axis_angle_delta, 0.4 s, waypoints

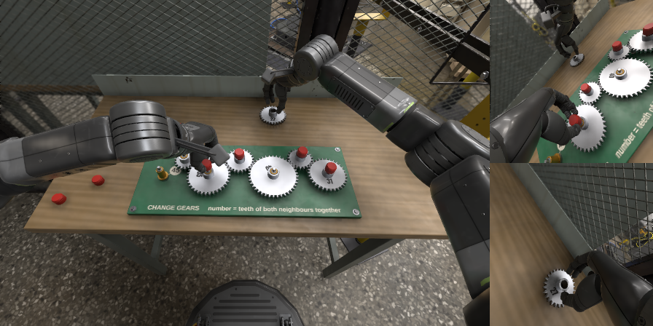R 642 -91 37, 0 0 -100, 91 42 0, 36, tips 15 22 124, 24 72 125, 6 72 125, -10 40 66, -21 39 60. L 400 89 70, 0 1 -100, -94 33 0, 16, tips 15 -31 124, 24 -61 125, 6 -62 125, -10 -42 56, -22 -42 51. Base. Head 0 50. Camera 101 0 481, 59 0 -81, 0 -100 0

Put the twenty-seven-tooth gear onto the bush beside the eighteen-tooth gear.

right position: 0.0 0.0 -2.1; gripper: 2.8; thumb: 0.0 0.5 0.0; index: 0.0 -0.5 0.0; middle: 0.0 -0.5 0.0; ring: 0.0 0.0 -0.1; little: 0.0 0.0 0.0
left position: 0.0 0.0 -1.3; rotation: 0.99 0.12 0.00 0.5; gripper: 0.1; thumb: 0.2 -2.4 -0.9; index: -0.2 1.1 -0.4; middle: 0.0 1.2 -0.5; ring: 0.0 0.0 0.0; little: 0.0 0.0 0.0
base: 0.0 0.0 0.0
